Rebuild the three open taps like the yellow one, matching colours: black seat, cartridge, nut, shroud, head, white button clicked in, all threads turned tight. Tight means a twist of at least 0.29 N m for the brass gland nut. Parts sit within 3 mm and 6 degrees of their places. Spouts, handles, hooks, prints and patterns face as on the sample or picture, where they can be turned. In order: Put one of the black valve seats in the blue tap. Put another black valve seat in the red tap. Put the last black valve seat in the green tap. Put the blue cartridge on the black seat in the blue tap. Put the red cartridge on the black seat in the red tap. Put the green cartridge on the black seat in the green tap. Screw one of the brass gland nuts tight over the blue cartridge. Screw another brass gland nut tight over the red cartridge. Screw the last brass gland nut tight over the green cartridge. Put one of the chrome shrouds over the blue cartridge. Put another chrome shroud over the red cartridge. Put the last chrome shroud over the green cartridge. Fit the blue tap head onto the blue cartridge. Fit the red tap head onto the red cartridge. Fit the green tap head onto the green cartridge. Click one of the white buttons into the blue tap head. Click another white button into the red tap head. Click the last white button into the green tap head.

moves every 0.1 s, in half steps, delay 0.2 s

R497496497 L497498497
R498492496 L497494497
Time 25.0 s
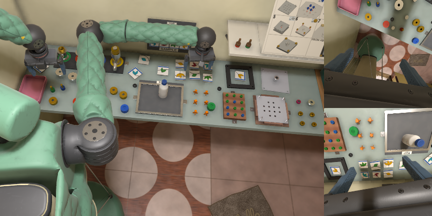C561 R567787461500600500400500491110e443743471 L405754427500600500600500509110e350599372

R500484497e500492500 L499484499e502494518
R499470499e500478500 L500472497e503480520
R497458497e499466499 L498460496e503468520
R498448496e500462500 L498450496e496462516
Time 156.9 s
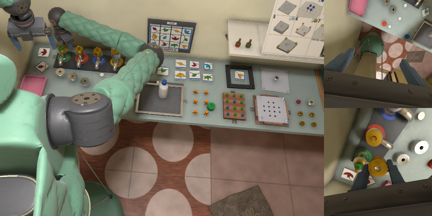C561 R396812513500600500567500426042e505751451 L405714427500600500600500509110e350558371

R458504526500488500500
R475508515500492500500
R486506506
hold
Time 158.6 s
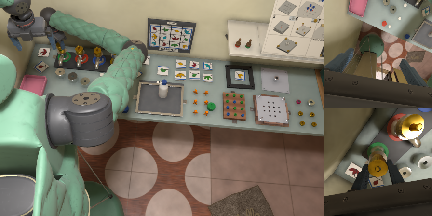C561 R386824521500600500575500433042e492754453 L405714427500600500600500509110e351558372

R498508496
hold
R499496499
hold
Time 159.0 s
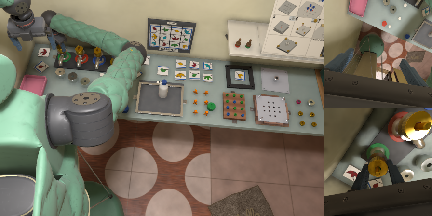C561 R386827520500600500575500433042e491755453 L405714427500600500600500509110e351558372

R499496499500506500500
R499496499501544501500
R499496499501586501500
R499496499500610500500e481532485
R499496499501612501500
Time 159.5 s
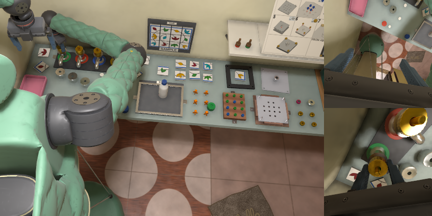C561 R386827521500600500552500414042e490758451 L405714427500600500600500509110e351558372

R499496499501612501500
R499496499501612501500
R497496497501614501500
R497496497500610500500e473534479
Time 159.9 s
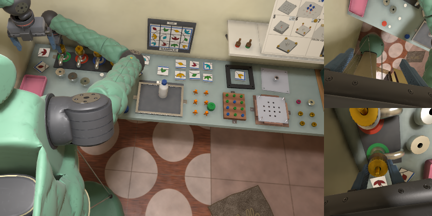C561 R386827521500600500464500407042e488765446 L405714427500600500600500509110e351558371

R497496497500612500500
R497496497500612500500
R497496497500614500500
R497496497500614500500
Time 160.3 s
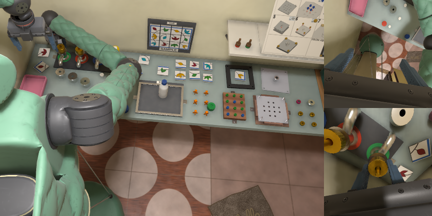C561 R386827521500600500412500452042e484773441 L405714427500600500600500509110e351558371

R497496497500612500500e461532474
R497496497500610500500
R497496497500610500500
R497496497500612500500
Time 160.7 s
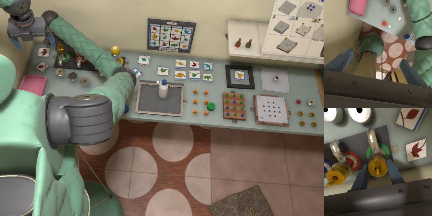C561 R386827521500600500405500531042e478781434 L405714427500600500600500509110e351558372

R497496497500614500500e448532470
R497496497500612500500
R497496497500610500500
R497496497501610501500e440526470
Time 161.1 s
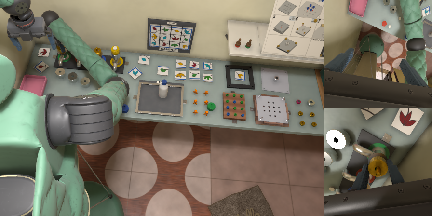C561 R386827521500600500456500590042e469789427 L405714427500600500600500509110e351558372

R497496497501590501500
R497496497500566500510
R497496497500536500509
R497496497501506501500
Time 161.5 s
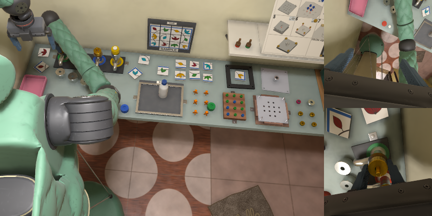C561 R386827521500600500520500598042e460794420 L405714427500600500600500509110e351558372

R499496499501456501500
R499496499500414500500e542470540
R500496500500394500500
R501498499500388500500
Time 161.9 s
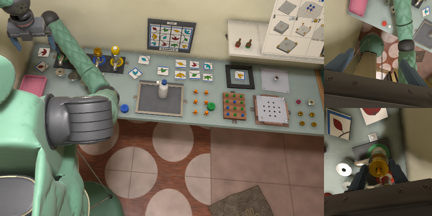C561 R385827520500600500496500600051e463793423 L405714427500600500600500509110e351558372

R501498499500386500500
R500496497500388500500e539456546
R500496497499388501500
R500494497497386500500
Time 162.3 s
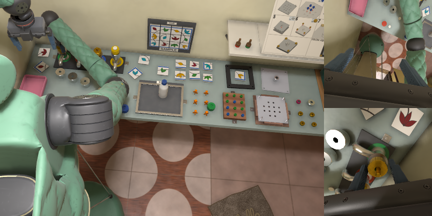C561 R386828521500600501425500566051e474786430 L405714427500600500600500509110e351558372

R497496497499388499500
R499496499500388500500e525456540
R499496499499388501500
R501496499500388500500
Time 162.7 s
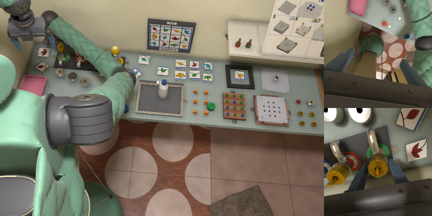C561 R386827520500600500400500491051e481777438 L405714427500600500600500509110e351558372

R497496497500388500500
R500496497500388500500
R499496499500388500500e508456532
R497496497500388500500
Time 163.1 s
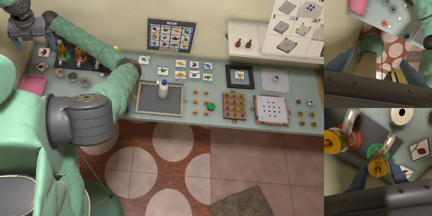C561 R386827521500600500437500422051e486769444 L405714427500600500600500509110e351559371

R499496499500386500500
R497496497499388499500
R499496499499388499500
R499496499500392500500
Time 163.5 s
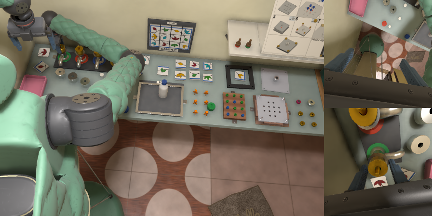C561 R386827521500600500524500403051e490761449 L405714427500600500600500509110e351558372

R500498497500412500500
R498496496500432500484e496476516
R499496499500462500500
R499496499
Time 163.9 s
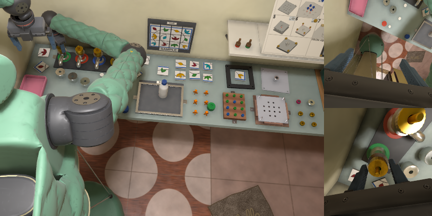C561 R386828520500600500571500429046e491755453 L405714427500600500600500509110e351558371

R499496499500498500500
hold
hold
R499496499500500500490
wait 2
R499496499500546500500
R499496499500590500500
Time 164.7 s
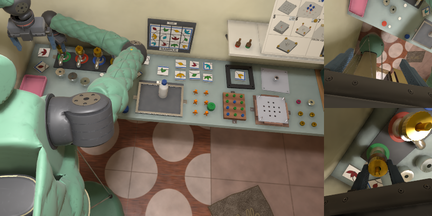C561 R386828520500600500575500434041e491754453 L405714427500600500600500509110e351559371

R499496499500614500500
R499496499500614500500
R499496499500612500500
R499496499500614500500e477532481
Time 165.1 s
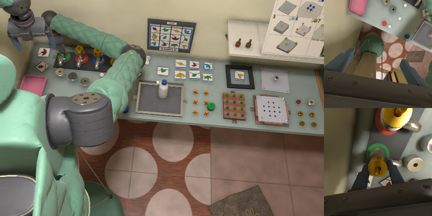C561 R386828521500600500524500403041e490761449 L405714427500600500600500509110e351559371

R497496497500612500500
R497496497500612500500
R497496497500612500500
R497496497500612500500
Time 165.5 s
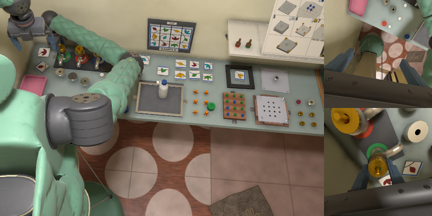C561 R386828521500600500437500422041e486769444 L405714427500600500600500509110e351558371

R497496497500612500500
R497496497500614500500e466534475
R497496497500614500500
R497496497501614499500
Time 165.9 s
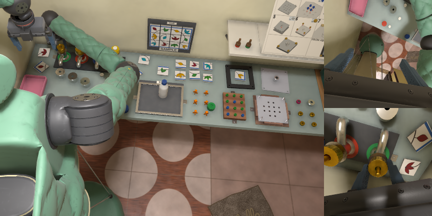C561 R386828521500600500402500480041e482777438 L405714427500600500600500509110e351558371

R497496497501612499500
R497496497500610500500
R497496497500612500500e450530471
R497496497500612500500
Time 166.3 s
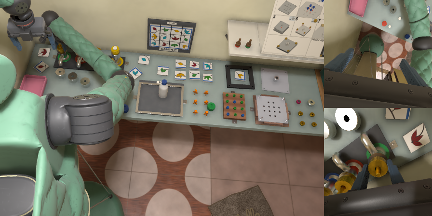C561 R386828521500600500418500558041e474785431 L405714427500600500600500509110e351558371

R497496497500612500500
R497496497500608500500e441526472
R497496497500590500500
R497496497500566500510
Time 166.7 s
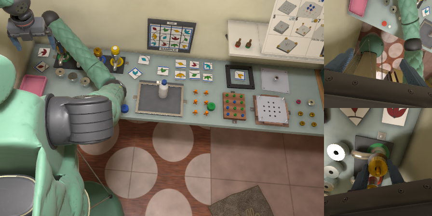C561 R386828521500600500495500600041e464792423 L405714427500600500600500509110e351558372

R497496497500538500509
R497496497501506501500
R499496499501456501500
R501496499500414500500e542468540
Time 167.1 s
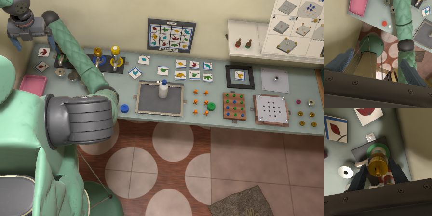C561 R386828520500600500526500596050e459795420 L405714427500600500600500509110e351559372

R501496499500392500500
R501498499500386500500
R500498497500388500500
R499494499500388500500e539456546
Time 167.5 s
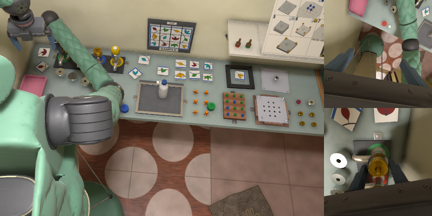C561 R386828521500600500466500594050e469789427 L405714427500600500600500509110e351558372

R498496496500390500500
R500496497500388500500
R499498499497388500500
R500496500497386500500e522452541
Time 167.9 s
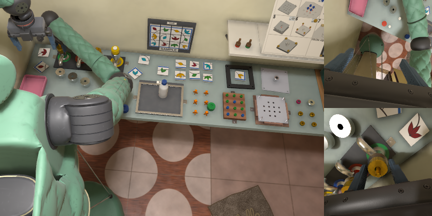C561 R386828520500600501409500541050e478781434 L405714427500600500600500509110e351558372

R499496499500386500500
R499496499500388500500
R497496497500388500500
R500494497500388500500
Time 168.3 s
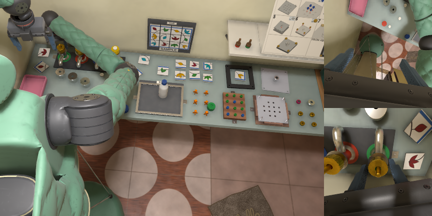C561 R386828521500600500412500453050e484773441 L405714427500600500600500509110e351558372

R498496496500386500500
R497496497500386500500e506456531
R499496499500388500500
R500494500500386500500
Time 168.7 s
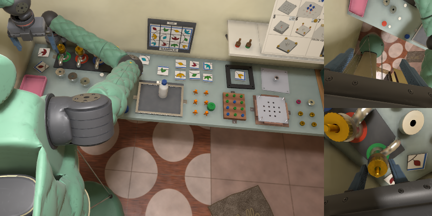C561 R386828520500600500463500407050e488765447 L405714427500600500600500509110e351558372

R497498497499388499500
R499496499499392499500
R499496499500412500500
R500496497500432500484
